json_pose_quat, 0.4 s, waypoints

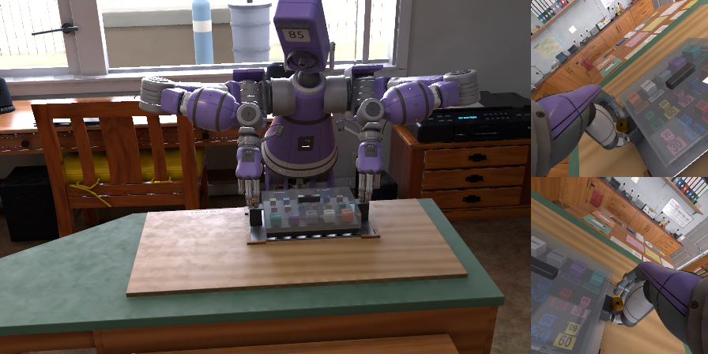R 456 -196 945, -1 0 -100, 99 -15 -1, 30, tips 14 24 124, 24 69 125, 7 70 126, -10 42 61. L 456 105 944, -1 -1 -100, -99 14 1, 31, tips 14 -24 124, 23 -71 125, 7 -70 125, -10 -41 61. Base. Camera 1840 -244 1633, -91 5 -41, 7 100 -2
{"right": {"position": [0.456, -0.196, 0.945], "rotation": [0.001, -0.758, -0.652, 0.004], "gripper": 0.030, "thumb": [0.014, 0.024, 0.124], "index": [0.024, 0.069, 0.125], "middle": [0.007, 0.070, 0.126], "ring": [-0.010, 0.042, 0.061]}, "left": {"position": [0.456, 0.105, 0.944], "rotation": [0.004, 0.654, -0.756, 0.000], "gripper": 0.031, "thumb": [0.014, -0.024, 0.124], "index": [0.023, -0.071, 0.125], "middle": [0.007, -0.070, 0.125], "ring": [-0.010, -0.041, 0.061]}, "base": [0.000, 0.000, 0.000]}

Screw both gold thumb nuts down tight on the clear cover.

{"right": {"position": [0.456, -0.197, 0.945], "rotation": [0.001, -0.458, -0.889, 0.004], "index": [0.024, 0.070, 0.125], "middle": [0.006, 0.070, 0.125], "ring": [-0.010, 0.040, 0.066]}, "left": {"position": [0.456, 0.104, 0.945], "rotation": [0.000, 0.889, -0.459, -0.001], "gripper": 0.030, "thumb": [0.015, -0.024, 0.124], "index": [0.023, -0.070, 0.126], "ring": [-0.010, -0.040, 0.066]}}
